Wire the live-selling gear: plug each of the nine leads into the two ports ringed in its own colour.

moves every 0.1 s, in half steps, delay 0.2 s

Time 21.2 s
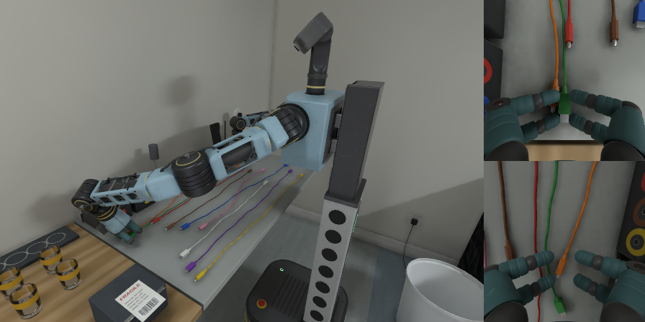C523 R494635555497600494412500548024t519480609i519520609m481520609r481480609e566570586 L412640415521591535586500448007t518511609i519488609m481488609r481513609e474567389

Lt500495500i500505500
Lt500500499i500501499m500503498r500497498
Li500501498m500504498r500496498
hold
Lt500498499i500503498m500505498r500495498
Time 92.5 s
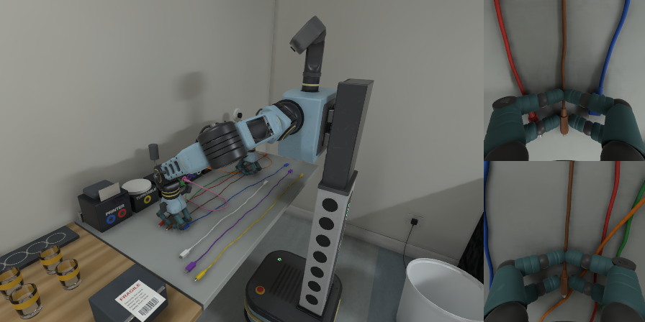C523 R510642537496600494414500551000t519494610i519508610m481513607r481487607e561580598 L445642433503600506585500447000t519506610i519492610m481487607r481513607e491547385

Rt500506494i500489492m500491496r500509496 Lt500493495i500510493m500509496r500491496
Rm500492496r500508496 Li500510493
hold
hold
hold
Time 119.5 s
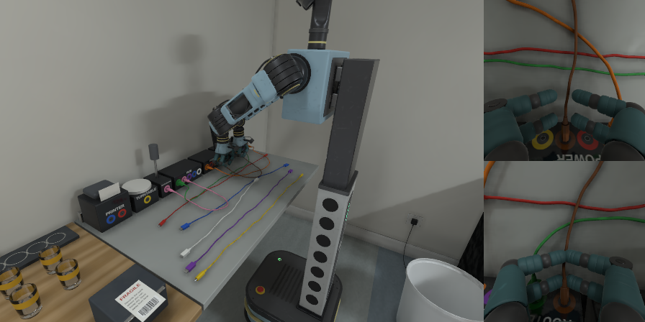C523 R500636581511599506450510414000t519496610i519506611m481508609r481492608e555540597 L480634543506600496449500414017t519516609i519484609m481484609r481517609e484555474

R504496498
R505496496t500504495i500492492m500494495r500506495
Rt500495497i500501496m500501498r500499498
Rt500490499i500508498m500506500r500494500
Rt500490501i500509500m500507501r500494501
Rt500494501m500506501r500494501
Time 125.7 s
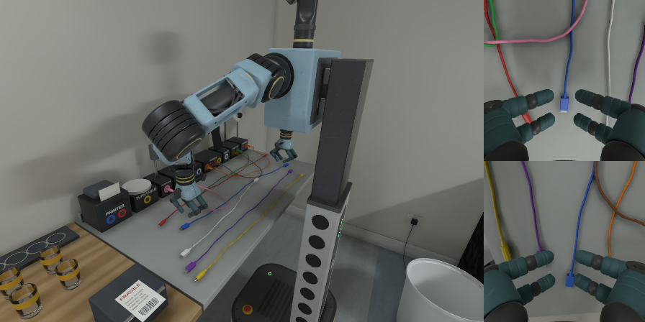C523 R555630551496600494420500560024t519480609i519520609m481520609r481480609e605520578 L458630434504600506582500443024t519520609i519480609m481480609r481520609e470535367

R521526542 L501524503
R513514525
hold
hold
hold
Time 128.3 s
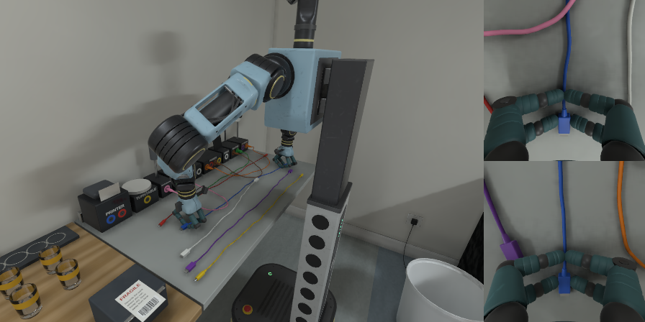C523 R558642561495600496430499571000t519494610i519508610m481515607r481485607e601524579 L458642433504600505579500438000t519506610i519492610m481485607r481515607e470542371

R500508500t500505495i500491493m500493497r500507497 Lt500495495i500509493m500507497r500493497
Rt500507494i500489492m500491496r500509496 Lt500493495i500511492m500509496r500491496
hold
Rt500506495m500493497r500507497
hold
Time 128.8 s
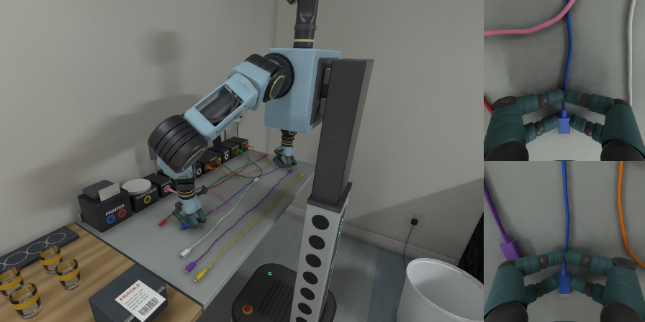C523 R558643561495600496430499571000t519495609i519507609m481513606r481486606e601525579 L458642433504600505579500438000t519505609i519493609m481486606r481513606e470542371

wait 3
R499488497500496500500 L501486498501504498500
R494468494500488500500 L499468497500510500500
R472452480500476500500 L490452494500520500500
R448446462500462500500 L479446489500530500500
R416452439500446500500 L463452484500542500500
R388460423500434500500 L450460478499550502500
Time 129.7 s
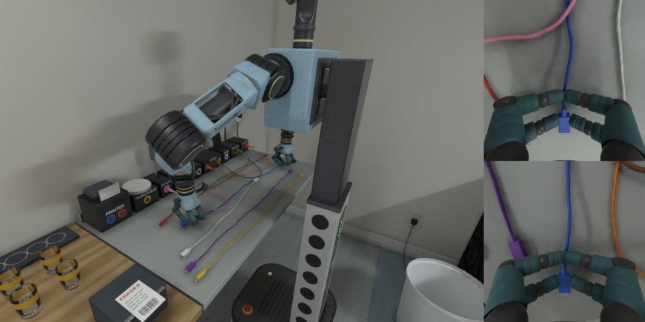C523 R555637558496600495423499564000t519495609i519507609m481513607r481486607e602523579 L457637433504600505573500432000t519505609i519493609m481486608r481513607e470538369

R370464414501426498500e401558522 L442468475499556502500
R363466410501424498500e374560519 L437470472499558502500
R363468410503422499500 L437470472499560502500
R363468410502422501500 L436470471498560503500
R362474412502424501500 L437474472498560503500
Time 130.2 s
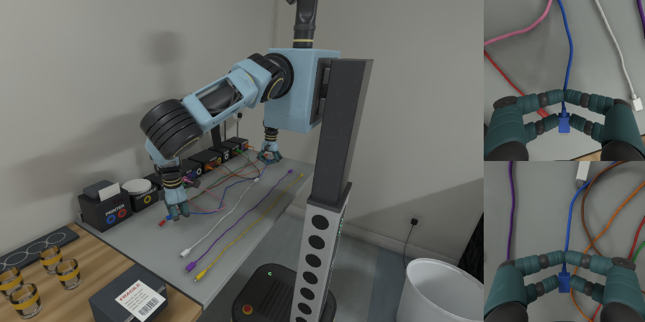C523 R531630543499600494402500521000t519495609i519507609m481513607r481486607e583533583 L446630428505600503544500410000t519505609i519493609m481486608r481513607e468533367

R362480412502424501500 L435480472499560502500
R361492413502426501500e338532456 L433490471499560502500
R360500415501426503500e341526441 L429500469499560502500
R360508415501428503500 L427508470501560503500
R360510415501428503500 L427512470501560503500
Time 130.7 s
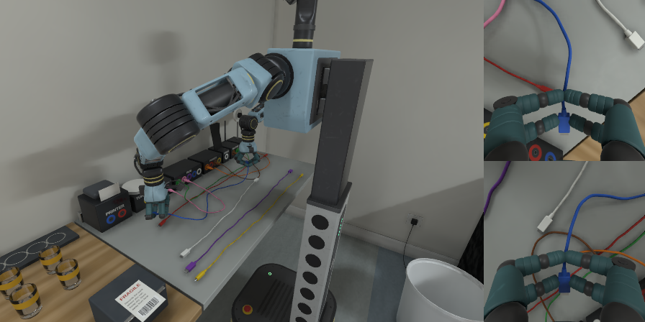C523 R503627526502600496405500470000t519495609i519507609m481513607r481486607e552541577 L433627422504600500504500400000t519505609i519493609m481486608r481513607e467531368

R359512417502428504500 L427512470501560503500
R359512420502428504500 L426514472500560504500
R363516432500434504500 L426518479500556504500
R374520448500440504500 L428522487500550504500
R398528473500454504500 L436528500501540503500
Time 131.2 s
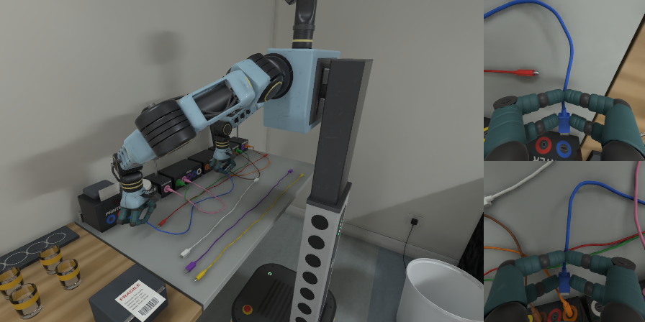C523 R475630510503600498430501428000t519495609i519507609m481513607r481486607e527545558 L417630417502600500465500406000t519505609i519493609m481486608r481513607e465535372

R426532498500468504500 L446530510501528503500
R457526508500482504500 L465522513
R479514510 L482512510
hold
L502500501499502502500
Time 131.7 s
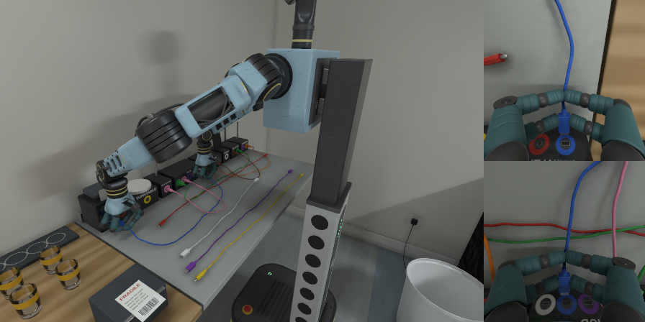C523 R460635507502600498448500415000t519495609i519507609m481513607r481486607e519547544 L407635417502600500448501415000t519505609i519493609m481486608r481513607e461541380

hold
hold
hold
hold
R503500502
R503500502 L503498502
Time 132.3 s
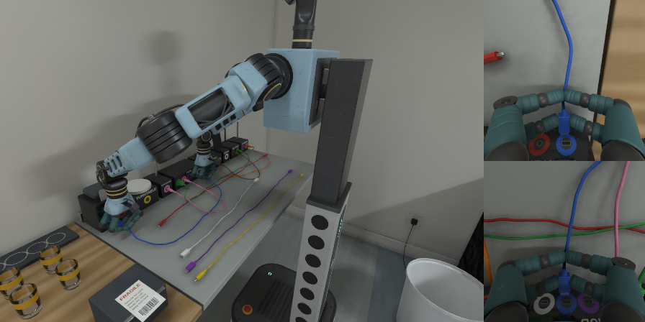C523 R460635508501600498448499415000t519495609i519507609m481513607r481486607e519547544 L407635418501600499447500415000t519505609i519493609m481486608r481513607e461541380

hold
R503500502
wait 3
R493498503 L490498505502500501500
R484498506 L479500508
R480500509 L476500511
R482500510 L479500510501502503500
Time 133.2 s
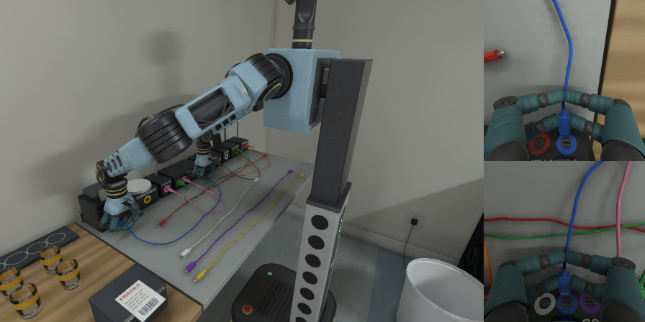C523 R459635508501600498448499415000t519495609i519507609m481513607r481486607e519547543 L405635418501600500447500415000t519505609i519493609m481486608r481513607e461542381

R485500509 L484498511
R487498509 L486496510
hold
hold
hold
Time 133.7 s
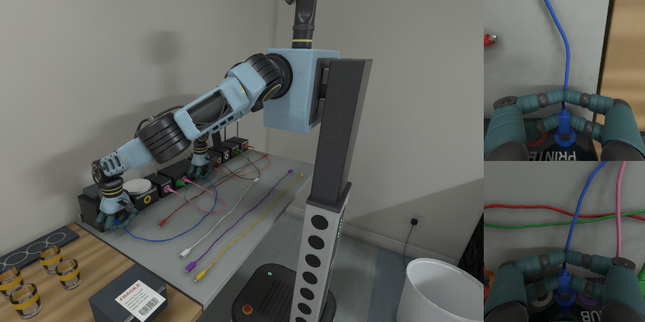C523 R455635510501600498448499415000t519495609i519507609m481513607r481486607e518547540 L402635420500600500446500416000t519505609i519493609m481486608r481513607e460543384

hold
hold
R498500503t500508494i500488491m500491494r500509494 L497498505t500492494i500512491m500510494r500490494
R497500505t500512490i500483485m500485488r500516488 L496498507t500488489i500518483m500516487r500484487
R494500506t500514487i500480480m500481484r500519484 L493498507t500486487i500521479m500519483r500481483
R492498509i500480479m500481483r500519483 L490498508t500486487m500519483
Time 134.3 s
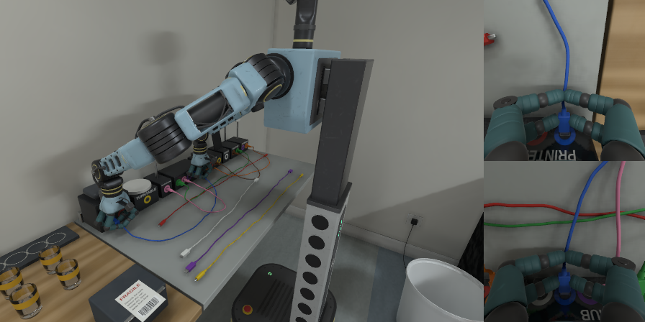C523 R455635510501600499448499415000t519495609i519507609m481513607r481486607e517547539 L402635420500600500446500416000t519505609i519493609m481487608r481513607e459544385

R489498510 L486498510m500519483
R485498512i500480479 L484498514
R481500514 L481498514
R481500514 L479498518
R485500512 L480498516
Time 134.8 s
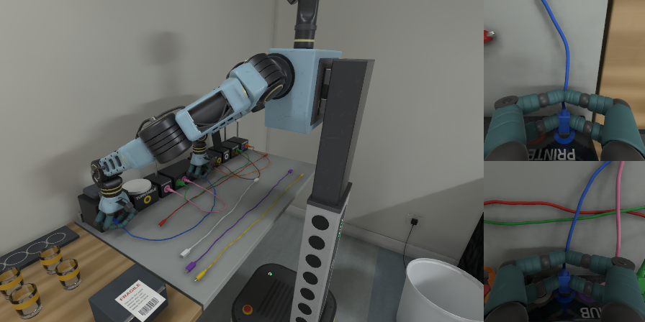C523 R454635510501600498448499415000t519496608i519507608m481512607r481487607e517547538 L401635420500600500446500416000t519505608i519494609m481487607r481512607e459544387

hold
hold
R487500513500498500500
hold
hold
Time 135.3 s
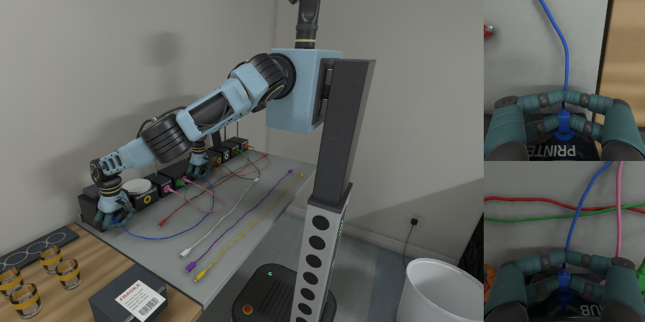C523 R453635511501600499448499415000t519496608i519507608m481512607r481487607e517547537 L400635421499600500446500416000t519505608i519494609m481487607r481512607e458545388

hold
R495500508 L495500508
R502500504i500480480m500482484 L500500504
Rt500508492i500486487m500487489r500514489 Lt500492492i500514486m500514489r500486489
R502500504t500496498i500500496m500497497r500504497 L500498504t500504498i500500496m500504497r500497497
Rt500487501i500511501m500505502r500496502 Lt500513500i500489500m500495501r500505501
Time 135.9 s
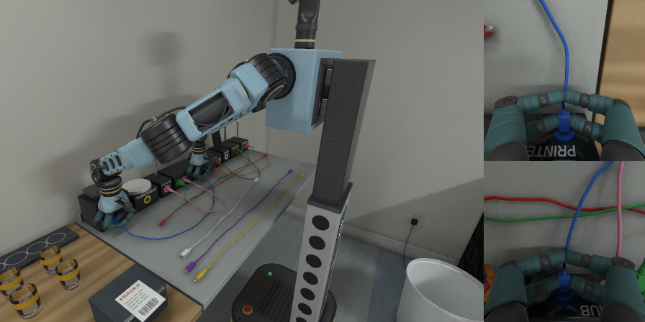C523 R454635511500600499449499414000t519495608i519507608m481512607r481487607e517547538 L400635421499600500446500416000t519505608i519494609m481487607r481512607e459544387

Rt500486501i500513501m500506502r500494502 Lt500514501i500487501m500494502r500506502
R501500503i500512502m500506502r500494502 Li500487502m500494502r500506502
Rt500496500i500505500r500496501 Lt500504501i500494501m500497501
Ri500501500m500501500r500499500 Li500499500r500501500
R507494500500502500500e496492500 L508494498500498500500t500499500
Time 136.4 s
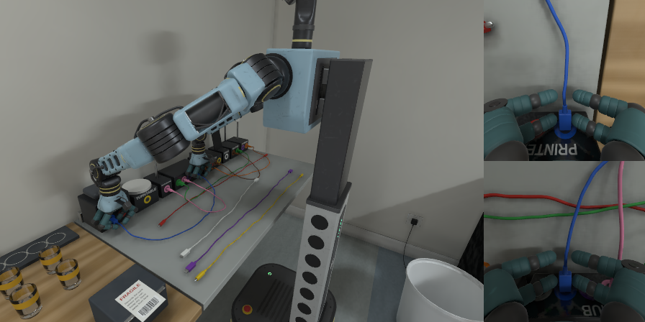C523 R453636511501600498449499414021t519481609i519518609m481519609r481481609e517547539 L399635422500600500446500416022t519519609i519481609m481481609r481519609e458544387

R514482497500506500500t500501500m500499500 L515484495500494500500m500501500r500499500
R523470493500514500500t500499500i500501500m500501500r500499500 L524470492500486500500t500501500i500499500m500499500r500501500e502474471
R543464489500528500500m500501500 L545462486500472500500r500501500
R563464490498542499500 L565462480499456497500
R580470494498554499500 L584470476499442497500
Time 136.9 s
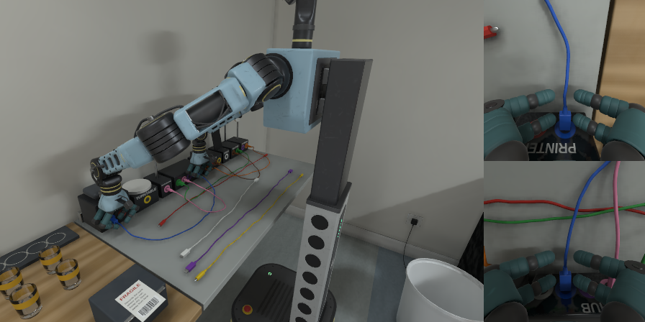C523 R455633510501600499445499417022t519481609i519519609m481519609r481480609e518545543 L401633420500600500450500413022t519519609i519481609m481481609r481520609e460541382

R589476498498564496500 L595476473500432496500
R594482501498570496500 L600482474500428496500
R596486502498572496500 L600484474500426496500
R598486503497572498500e555502559 L600486474500424496500
R597488505497572498500 L600486474500424496500
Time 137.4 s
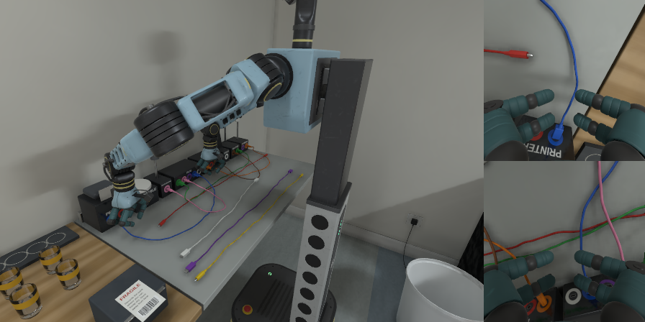C523 R470628509501600497417499444023t519480609i519520609m481520609r481480609e526545557 L417628416501600500488500401024t519520609i519480609m481480609r481520609e466532369

R598494506497572498500 L601492472500424496500
R600500507497574498500 L599498471500424496500
R602506508497574498500 L600504469503424495500
R603510509498574499500 L600508469503424495500
R602512511498572499500 L601512467502424497500
